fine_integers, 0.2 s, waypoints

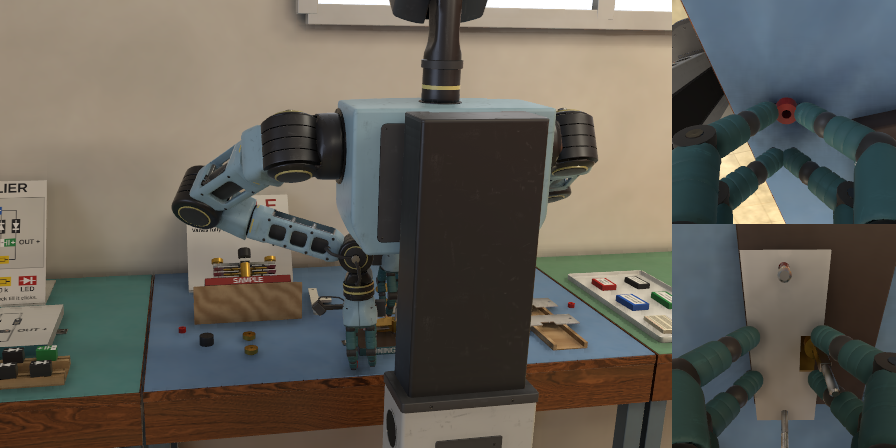R 359 -26 71, 0 0 -100, -100 -1 0, 34, tips 19 -24 131, 19 26 131, -19 26 131, -19 -24 131. L 215 74 17, -2 -8 -100, 97 -26 0, 10, tips 19 15 130, 19 -12 131, -19 -6 128, -19 6 128. Base. Camera -1118 403 666, 95 -19 -26, -19 -98 2
35877,-2643,7125,22274,-22154,-22,3392,1864,-2387,13061,1857,2625,13111,-1857,2606,13122,-1857,-2400,13088,21515,7430,1670,24517,18773,-979,996,1851,1461,13022,1857,-1155,13095,-1857,-645,12828,-1857,574,12847,0,0,0

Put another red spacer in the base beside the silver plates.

35870,-2707,5578,22280,-22165,-21,1896,1866,-887,12574,1857,138,12213,-1857,160,12272,-1857,-203,12288,21508,7422,1637,24510,18768,-986,0,1851,758,12769,1857,48,12624,-1857,-46,12547,-1857,51,12558,12,-6,-1
